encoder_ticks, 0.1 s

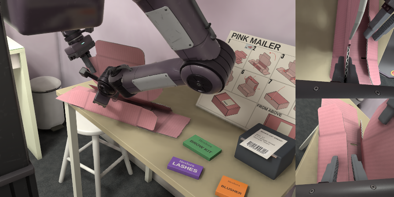R joints 39 19 -110 95 7 -28 -12, 276 176 65, 25 72 -64, 68 34 65, 25. L joints 25 95 -83 128 -9 -12 32, 297 276 131, 35 -36 -87, -89 -41 -19, 3. Torso joints 920. Base. Camera -184 -638 551, 57 68 -47, 78 -62 5
2494,2259,796,3125,2130,1731,1913,25,2330,3129,1108,3502,1941,1916,2413,3,920,0,0,2048

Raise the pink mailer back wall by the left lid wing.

2507,2272,858,3176,1947,1659,2040,25,2373,3119,1161,3467,1813,1985,2492,0,920,0,0,2048
